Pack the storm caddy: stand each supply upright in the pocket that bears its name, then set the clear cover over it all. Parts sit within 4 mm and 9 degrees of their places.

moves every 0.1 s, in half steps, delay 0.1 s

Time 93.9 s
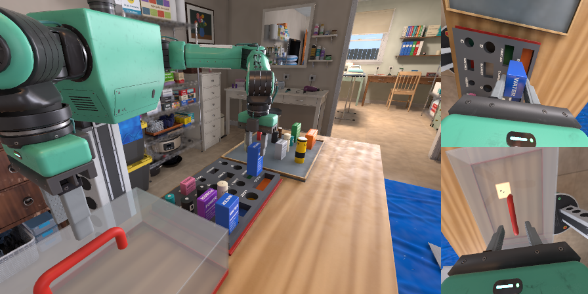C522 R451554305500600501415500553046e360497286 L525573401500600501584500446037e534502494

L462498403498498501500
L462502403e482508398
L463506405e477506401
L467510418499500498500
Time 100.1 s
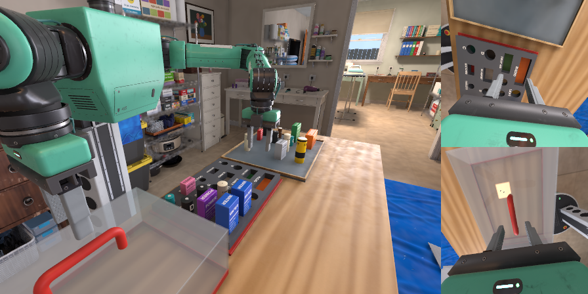C522 R451554305500600501415500553046e360496286 L532572416500600500587500451050e533502510

L538506603500496500500e479496593
L538504603
L539504605502498499500
L539506605502498499500
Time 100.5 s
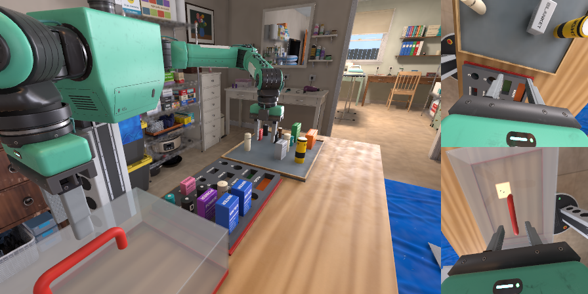C522 R451554306500600501415500553046e360496286 L543574441500600499588500453050e527502536

L539506605500496500500e464496576
L538508603e464492569
L538508603500498500500
L538508603502498499500
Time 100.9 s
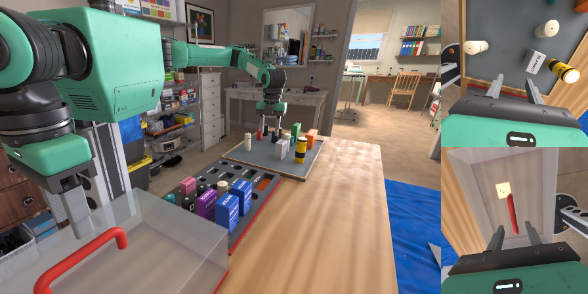C522 R451554306500600501415500553046e360497286 L552576464500600499589500455050e518501553

L538510603502496499500
L538512603
L538514602500498500500e464498543
L537518600500498500500e471494533
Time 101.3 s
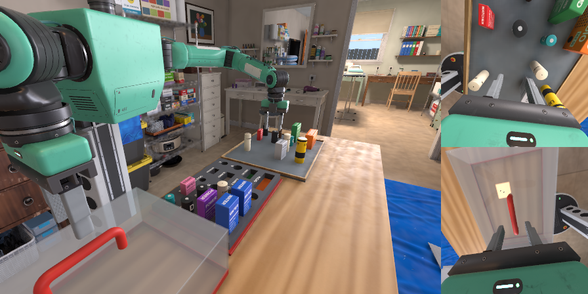C522 R451554306500600501415500553046e360497286 L561578487500600500590500457050e509501565

L533520586502498499500e475500527
L524520568
L514518544500498500500
L507516521
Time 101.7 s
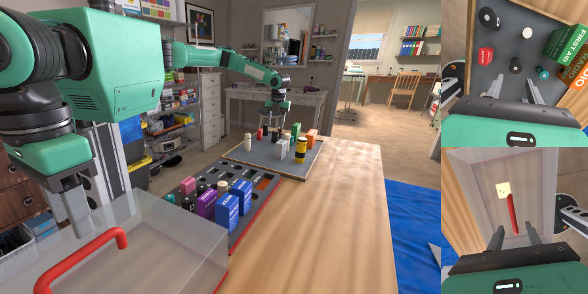C522 R451554306500600500415500553046e360496286 L568583504500600500591500458050e504502569

L503508507
hold
hold
hold
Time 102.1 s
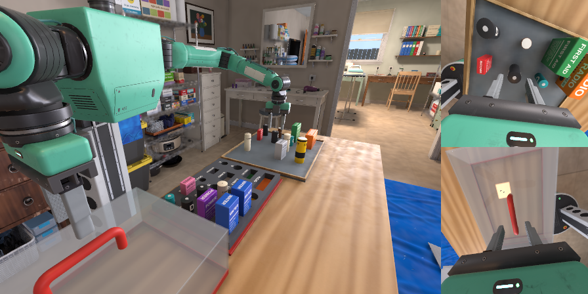C522 R451554306500600500415500553046e360496286 L569585506500600500591500458050e504503569

hold
hold
L497500499
L497500497
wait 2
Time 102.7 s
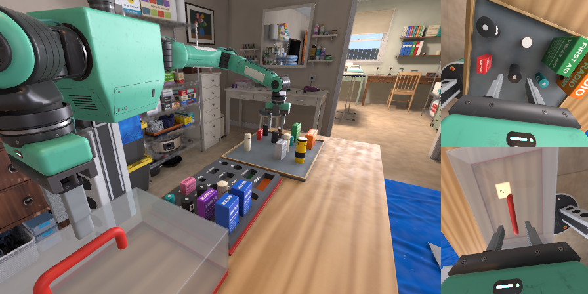C522 R451554306500600500415500553046e360496286 L569585505500600500591500458050e504503569

hold
L498508501
L498522501
L498536501502500499500
L498544501
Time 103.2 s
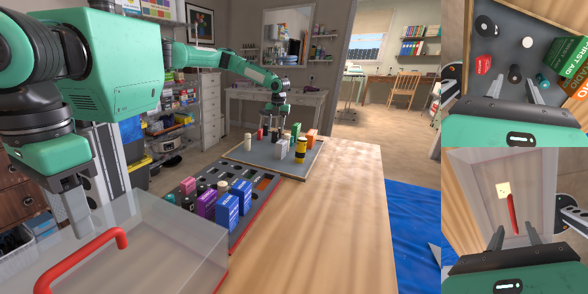C522 R451554306500600500415500553046e360496286 L569588505500600500591500458050e505504568

L498536501
L498522501
hold
L498500501
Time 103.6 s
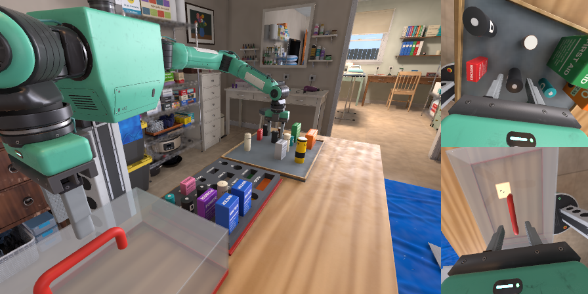C522 R451554306500600500415500553046e360496286 L569595505500600501591500458050e506507567

L498498501500500500479
hold
hold
hold
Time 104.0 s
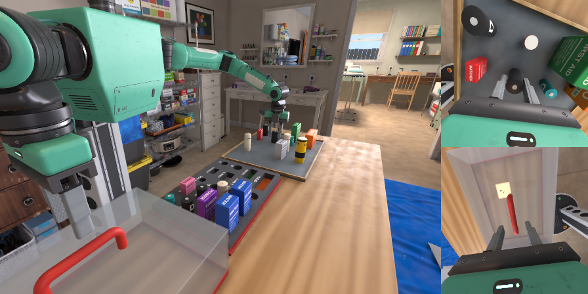C522 R451554306500600500415500553046e360496286 L569595505500600501591500458033e506507567

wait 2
L498488501
L497478497
L484468479
L470464459e506486495
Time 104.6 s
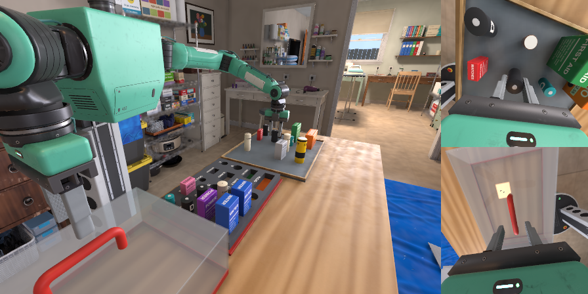C522 R451554306500600500415500553046e360496286 L568593504500600501591500458033e506505568

L458468436500502500500e514486487
L448476420500504500500
L441484415500504500500
L440486413
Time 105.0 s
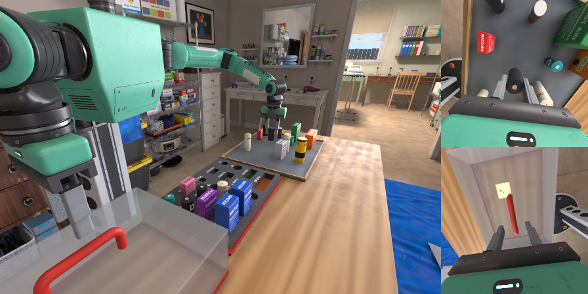C522 R451554306500600500415500553046e360497286 L558587489500600501590500457033e509504564

L440488411498504501500
L440490413e535498456
L440492413500502500500
L441492415500504500500
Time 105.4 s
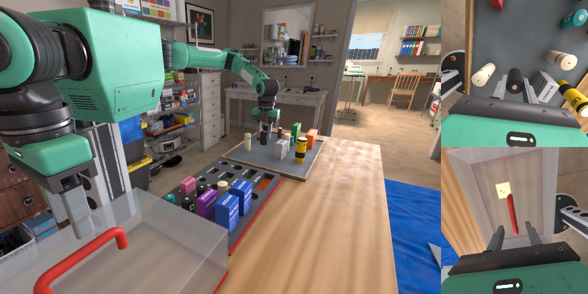C522 R451554306500600500415500553046e360496286 L545585470500600501589500455033e517504554

L440492413
L440492413498504501500
L440494413e537506426
L440496413500504500500
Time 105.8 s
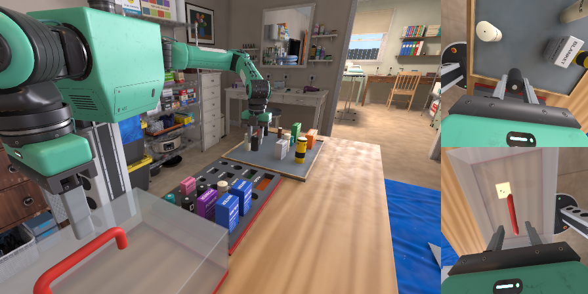C522 R451554306500600500415500553046e360496286 L531584450500600500588500452033e525507539

L441496415
L439496414498502501500
L441496415498504501500
L441498415e519512401
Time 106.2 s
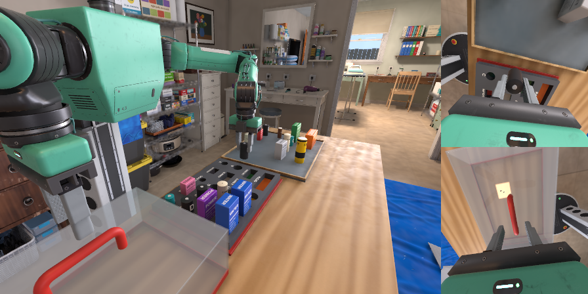C522 R451554305500600500415500553046e360496286 L518583431500600501587500450033e531510519

L441498415500502500500e514508397
L441500415500504500500e508512397
L439502416e502514398
L443506418498504501500
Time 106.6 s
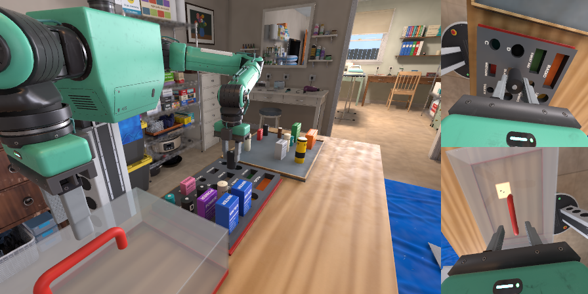C522 R451554305500600500415500553046e360496286 L505584411500600501586501448033e533512496

L450512428
L459514444
L473514466
L486514484499502498500
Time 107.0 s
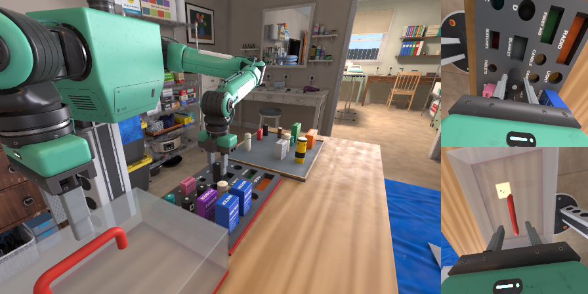C522 R451554305500600501415500553046e360496286 L495587397500600501585501447033e531516481

L494508496
hold
hold
hold
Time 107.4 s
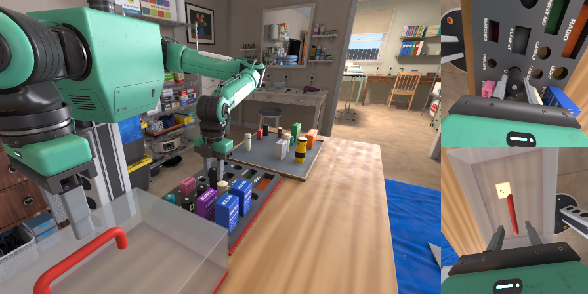C522 R451554305500600501415500553046e360496286 L494588395500600501584500446033e530517480

hold
hold
L500498504
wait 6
L499498503
L499500503
L499504503499500503500
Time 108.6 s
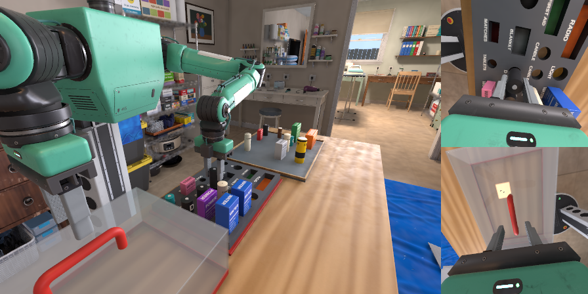C522 R451554305500600501415500553046e360496286 L494589395500600501584500446033e530517481

L499508503
L499508503
L499508503
L498510501
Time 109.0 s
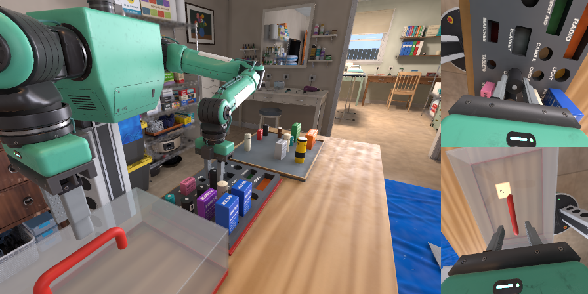C522 R451554306500600501415500553046e360496286 L494591396499600500584501446033e530519481

L498510501
L499508503
L499508503
L499508503
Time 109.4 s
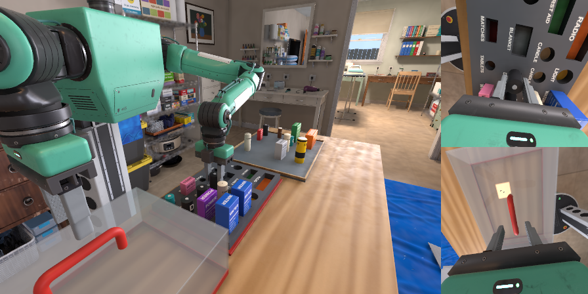C522 R451554305500600501415500553046e360496286 L494593395499600500584501446033e530521481

L499508503
L499508503
hold
hold
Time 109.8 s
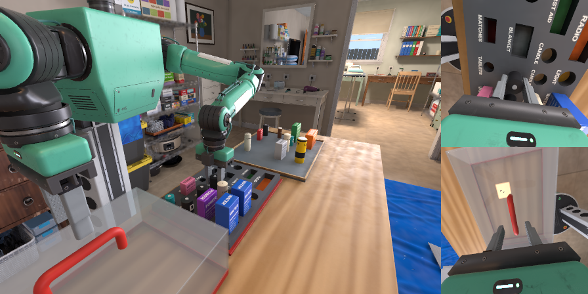C522 R451554306500600501415500553046e360496286 L494595395499600500584501446033e529522481

L498500501500500500510
L498500501500500500509
hold
hold
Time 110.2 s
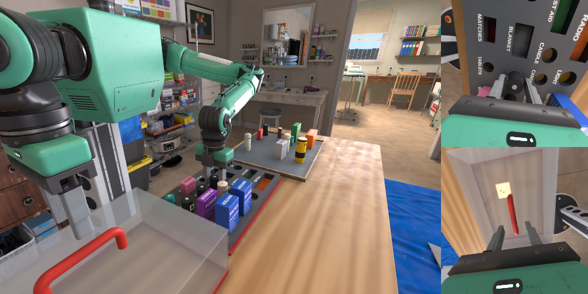C522 R451554305500600501415500553046e360496286 L494596395499600500584501446042e529522481

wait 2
L499488503
L501476506
L505464520499498498500
L512456536
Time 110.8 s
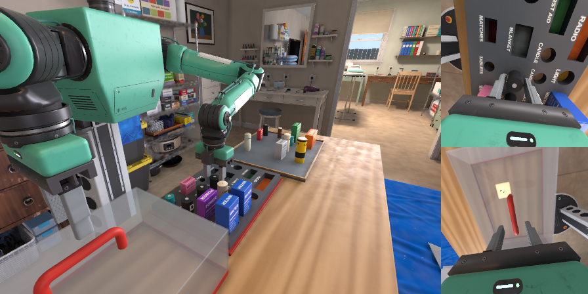C522 R451554305500600501415500553046e360496286 L494592396499600500584501446042e530519483

L524458562500496500500e514464560
L534464584500494500500
L536472593500494500500
L537478595500496500504
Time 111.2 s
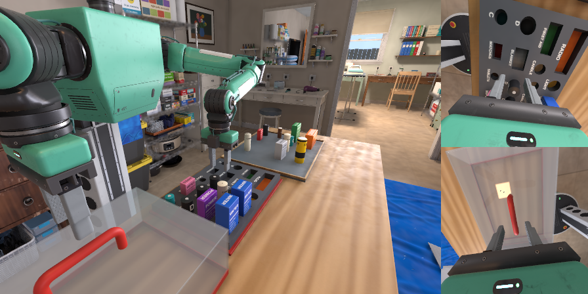C522 R451554306500600501415500553046e360496286 L501584411500600500586500449042e533512501

L537482595500496500500
L537484595500494500500
L538484597502494499500e480476601
L539484599502494499500e474472602
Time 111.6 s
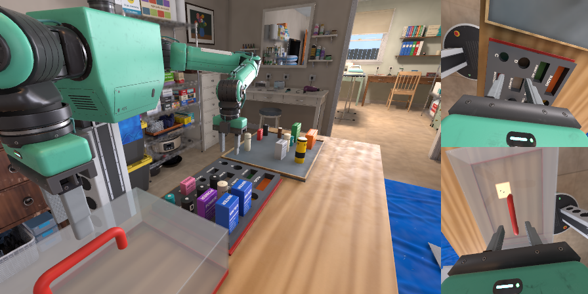C522 R451554306500600501415500553046e360496286 L509580431500600499588500453046e530508525

L538488597500494500500
L538488597500494500500
L538488597500494500500
L537490595502494499500
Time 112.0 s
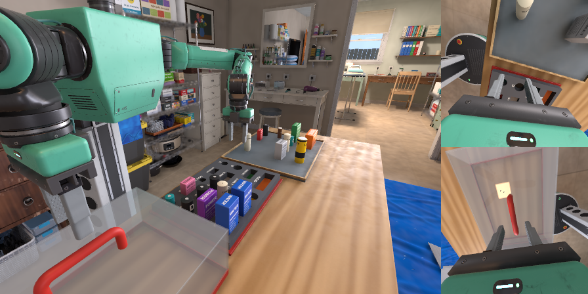C522 R451554306500600501415500553046e360496286 L518577453500600499590500457046e520504548

L538494597502494499500e447482581
L536496593500496500500
L533500582500496500500
L524504568502496499500
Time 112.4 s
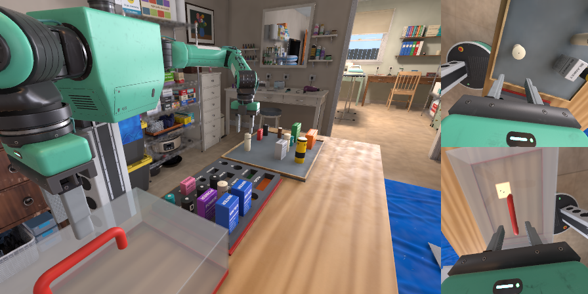C522 R451554306500600501415500553046e360496286 L527576473500600499592500460046e508501565

L516508545
L508510523500498500500
L503508507
L499502503
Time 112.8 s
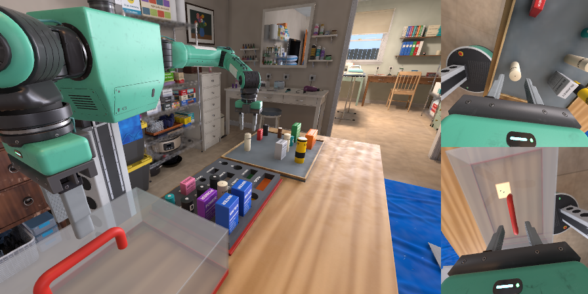C522 R451554306500600500415500553046e360496286 L530578481500600500593500462046e504502569

hold
hold
hold
hold
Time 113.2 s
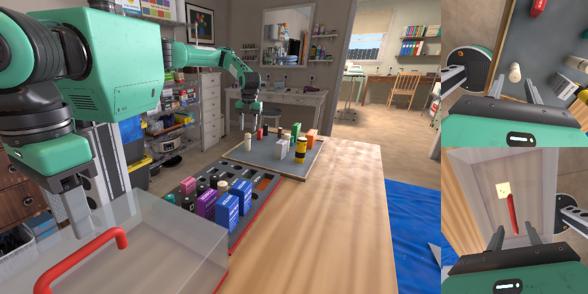C522 R451554306500600500415500553046e360496286 L530579482500600500593500462046e504502569

hold
L499500498
hold
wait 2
L498508501
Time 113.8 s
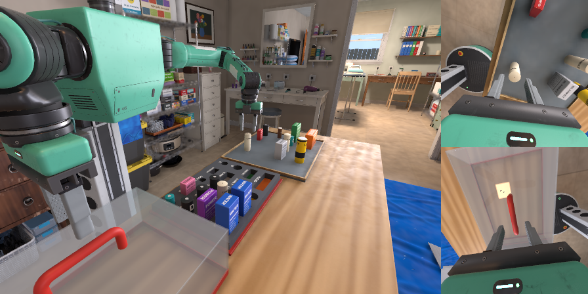C522 R451554306500600500415500553046e360496286 L530579481500600500593500462046e504502569

L497522499
L499538498500502500500
L500544500
L499536503
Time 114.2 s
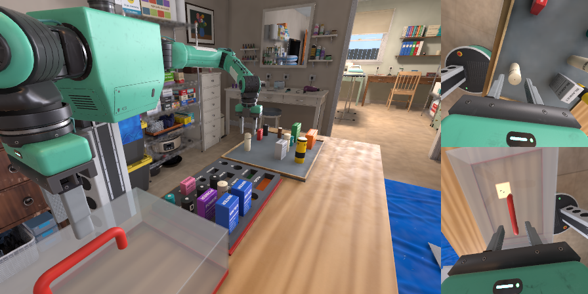C522 R451554306500600500415500553046e360496286 L530585481500600500592500461046e506505568

L499522503
L498510501
hold
hold
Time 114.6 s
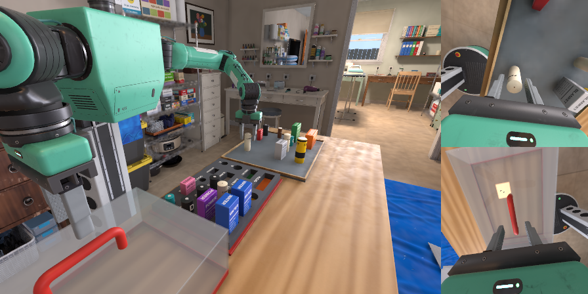C522 R451554306500600500415500553046e360496286 L530590481500600500592500461046e506506567

L498498501500500500479
hold
hold
hold
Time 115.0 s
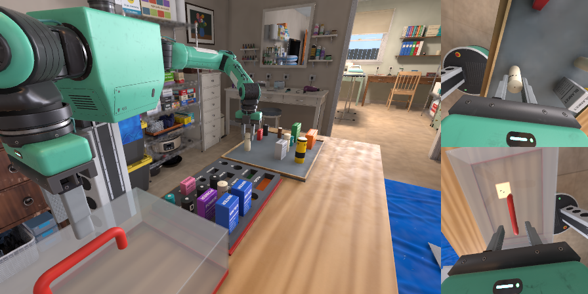C522 R451554306500600500415500553046e360496286 L530590481500600500592500461029e506506567

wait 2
L499488503
L499476498e504484498
L494468478
L487464453500502500500
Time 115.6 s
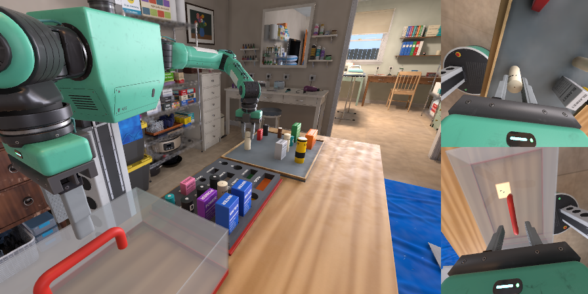C522 R451554306500600500415500553046e360496286 L531586480500600500592500461029e507504566

L480468428500504500500
L477474411500506500500
L476482403500506500500
L474486400500504500500e558504405
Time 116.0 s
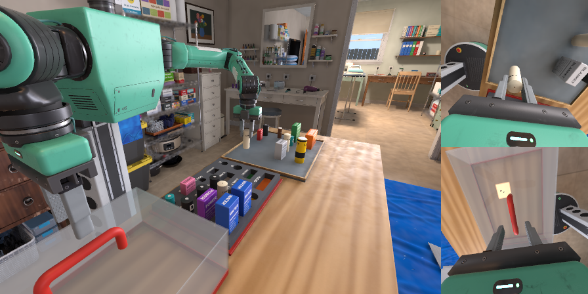C522 R451554306500600500415500553046e360496286 L526580463500600500591500458029e518505552

L474488400499504498500e553500403
L476488399497506499500
L475492402498506501500
L475494402500506500500
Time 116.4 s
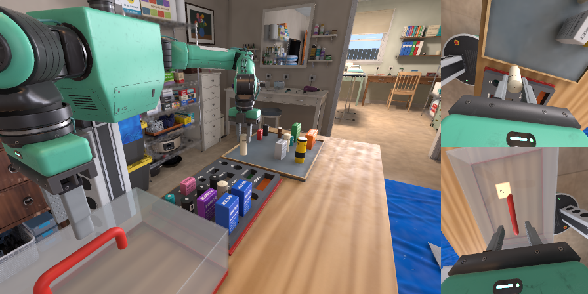C522 R451554306500600500415500553046e360496286 L521578440500600500589500455029e529506530

L475494402500506500500
L474494400498506501500e520506394
L475496402497504499500e513504393
L476498403499504498500e507504396
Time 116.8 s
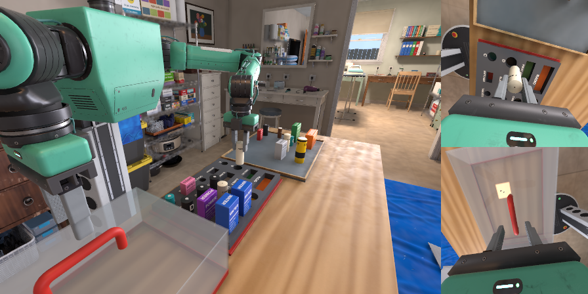C522 R451554305500600500415500553046e360496286 L515577418500600501587500451029e533507506

L474502404500506500500
L475506406498506501500
L478510418497504499500
L484514437497504499500
